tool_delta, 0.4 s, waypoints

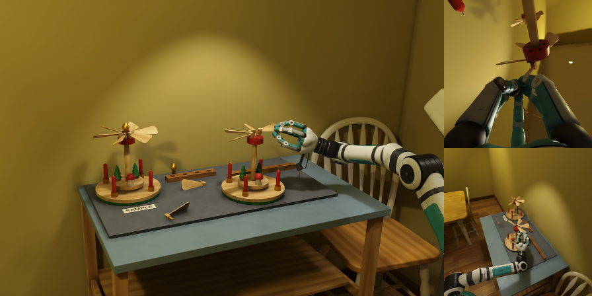R 210 543 1769, -95 -29 6, 26 -91 -31, 6, tips 0 -6 145, 13 -4 146, 7 11 146, -7 12 147, -12 -2 148. Base. Camera 772, 1 33 95, 100 -2 0

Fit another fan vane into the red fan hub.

R498505502500500500494t500502499i497502498m499497498r502494497l505503497 B500500500
